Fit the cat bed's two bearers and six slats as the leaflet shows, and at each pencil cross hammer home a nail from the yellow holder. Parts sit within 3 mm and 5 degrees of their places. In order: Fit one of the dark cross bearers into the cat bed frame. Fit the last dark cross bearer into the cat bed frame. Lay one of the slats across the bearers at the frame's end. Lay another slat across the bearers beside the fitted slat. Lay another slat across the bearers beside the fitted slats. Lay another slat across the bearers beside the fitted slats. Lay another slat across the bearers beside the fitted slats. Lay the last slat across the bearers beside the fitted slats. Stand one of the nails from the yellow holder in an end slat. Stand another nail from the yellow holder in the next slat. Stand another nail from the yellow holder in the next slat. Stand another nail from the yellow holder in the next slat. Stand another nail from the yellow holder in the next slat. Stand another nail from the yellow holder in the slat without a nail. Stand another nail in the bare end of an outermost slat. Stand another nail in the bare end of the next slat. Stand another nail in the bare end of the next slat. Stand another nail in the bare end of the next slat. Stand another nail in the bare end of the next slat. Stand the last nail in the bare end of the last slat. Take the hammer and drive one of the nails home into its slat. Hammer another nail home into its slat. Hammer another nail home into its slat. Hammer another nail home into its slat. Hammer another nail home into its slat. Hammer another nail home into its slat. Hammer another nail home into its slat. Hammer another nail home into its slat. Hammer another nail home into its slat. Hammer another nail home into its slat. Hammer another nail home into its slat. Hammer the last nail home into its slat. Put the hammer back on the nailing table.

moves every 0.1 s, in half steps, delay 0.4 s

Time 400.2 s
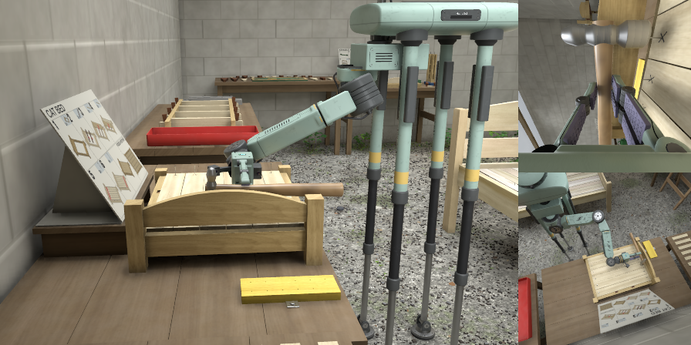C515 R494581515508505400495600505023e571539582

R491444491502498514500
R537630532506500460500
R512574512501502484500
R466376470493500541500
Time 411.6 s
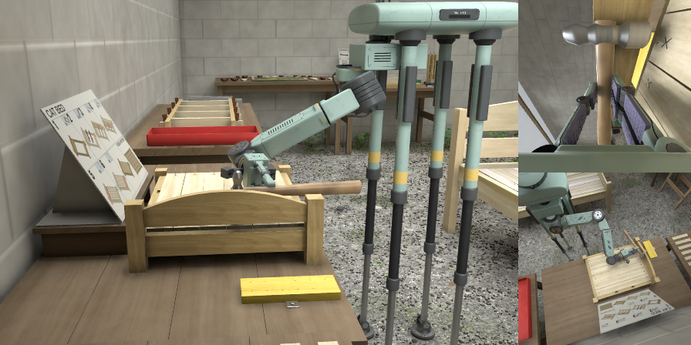C515 R512579516525509404488599506022e579534582

R539444494502500514500
R421628510504498460500
R425612510501500468500
R543424499494502523500
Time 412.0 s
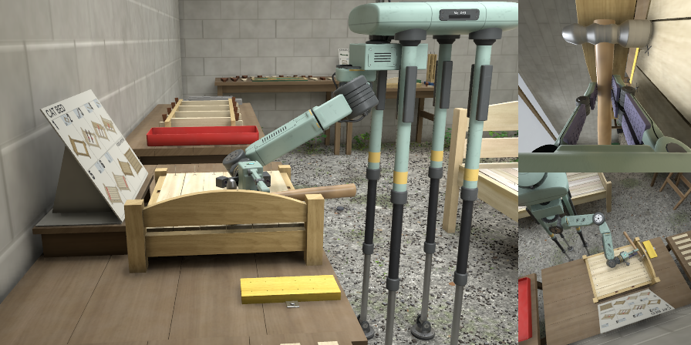C515 R508586517526506404495600505022e572538582

R590372492500502536500
R494514501501500492500
R407648512503498456500
R467546505498500488500
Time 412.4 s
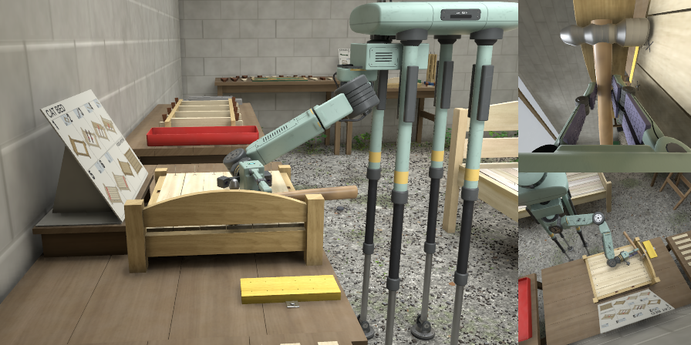C515 R505589517527505404499600505022e568541582

R584360491495502544500
R567366497500502528500
R452498519501498478500
R403580523502498462500
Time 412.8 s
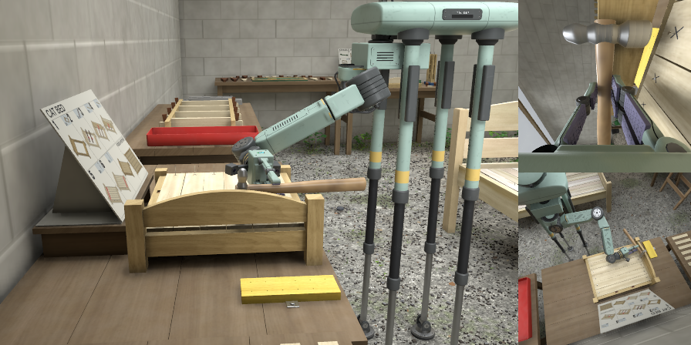C515 R508588517527507404499600507023e570539582

R449562514499500480500
R499520504
hold
R498504500
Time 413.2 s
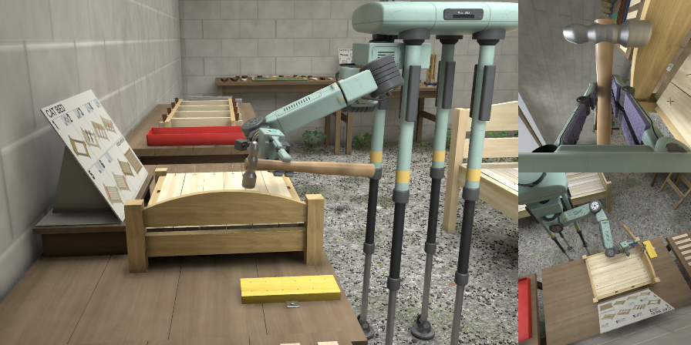C515 R513573517525509404490599507022e578530583

hold
hold
hold
R545440485494516527500
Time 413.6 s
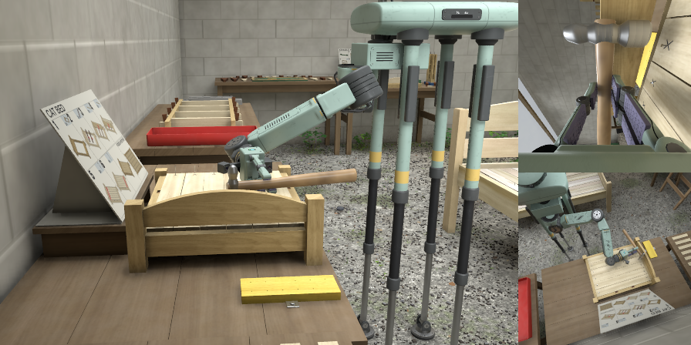C515 R506582519526507404499600507022e570535583

R589384474490530553500
R555470484495528521500
R454652511505512458500e430580485
R446622512501502466500
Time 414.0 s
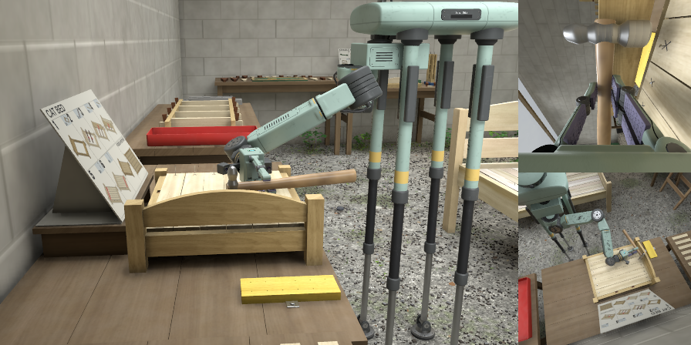C515 R506582519526507404499600507022e570535583

R531414495495500530500
R546408493504504527500
R468582511505502470500
R449610512503500470500
